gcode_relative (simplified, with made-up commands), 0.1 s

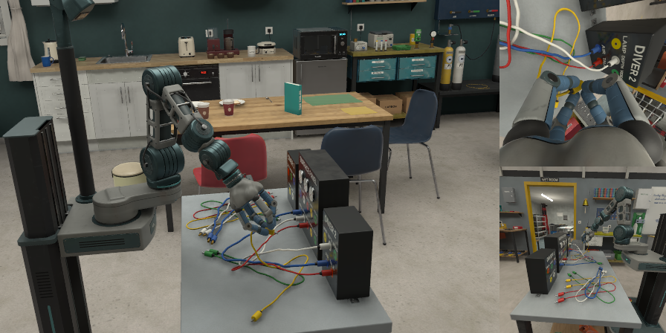R 531 -221 188, 55 -26 -79, 30 -83 48, 10, tips 0 -21 157, 10 0 153, 0 8 153, -21 0 158. Base. Camera 348 -1524 862, 9 93 -35, 99 -11 -3

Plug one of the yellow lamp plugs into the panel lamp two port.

G91 G1 X8.5 Y20.1 Z-3.8 A0.3 B-0.6 C5.2 S0.0
